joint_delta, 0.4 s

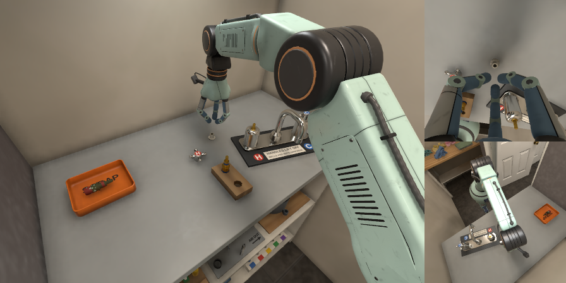R joints 14 36 57 3 76 92, 589 -140 86, -1 1 -100, -27 -96 0, 14, tips 0 -17 144, 12 7 143, -13 7 143. Torso joints 166. Base. Camera 122 237 490, 60 -48 -64, -59 -80 5

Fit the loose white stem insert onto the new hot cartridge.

R497508512499476468516t500494503i509505503m493504503
